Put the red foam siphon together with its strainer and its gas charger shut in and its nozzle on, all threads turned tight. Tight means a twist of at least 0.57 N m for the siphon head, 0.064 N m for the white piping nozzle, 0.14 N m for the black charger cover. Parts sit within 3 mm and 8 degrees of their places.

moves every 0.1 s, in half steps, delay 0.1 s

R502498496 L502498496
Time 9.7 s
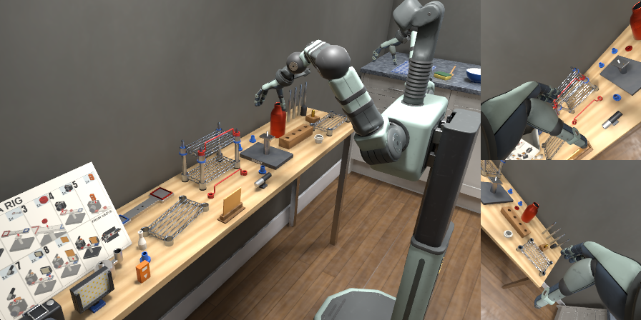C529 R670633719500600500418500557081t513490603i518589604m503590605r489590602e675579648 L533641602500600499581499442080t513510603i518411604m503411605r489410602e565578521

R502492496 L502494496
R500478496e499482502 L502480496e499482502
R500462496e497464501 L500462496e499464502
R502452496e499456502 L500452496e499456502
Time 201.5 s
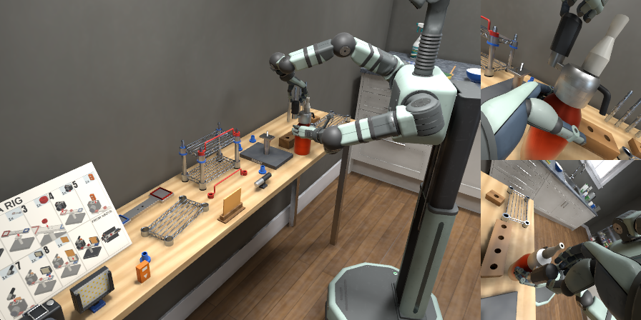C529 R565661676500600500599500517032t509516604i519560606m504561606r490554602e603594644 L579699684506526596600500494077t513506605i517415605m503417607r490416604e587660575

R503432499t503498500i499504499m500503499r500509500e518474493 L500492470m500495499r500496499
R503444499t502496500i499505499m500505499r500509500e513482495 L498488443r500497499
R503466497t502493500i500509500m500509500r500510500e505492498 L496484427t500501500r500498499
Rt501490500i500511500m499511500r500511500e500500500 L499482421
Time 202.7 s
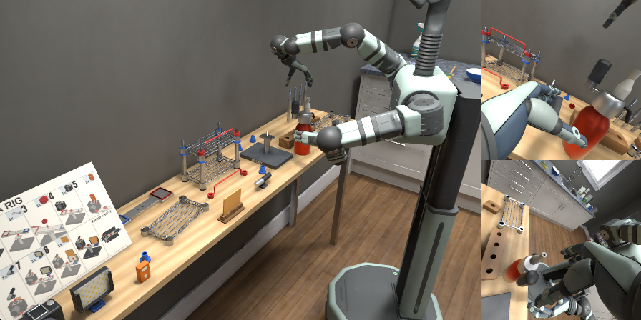C529 R566646676500600500599500516081t512490603i518589604m504589605r490589602e608586642 L577692654506526596600500494080t513510603i517411604m503410606r490410602e578651553

hold
hold
hold
hold
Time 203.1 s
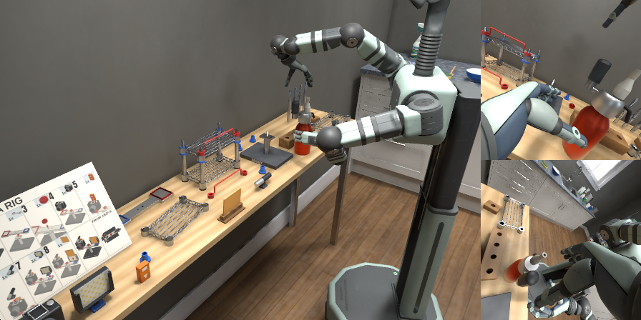C529 R566646676500600500599500516081t512490603i518589604m504589605r490590602e608586642 L577692654506526596600500494080t513510603i517411604m503410606r490410602e578651553

hold
hold
hold
hold
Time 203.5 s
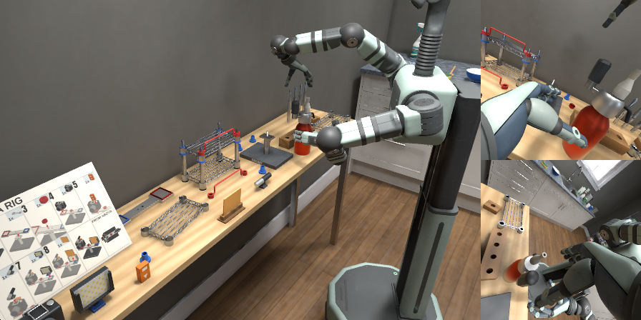C529 R566646676500600500599500516081t512490603i518589604m504589605r490590602e608586642 L577692654506526596600500494080t513510603i517411604m503410606r490410602e578651553

done
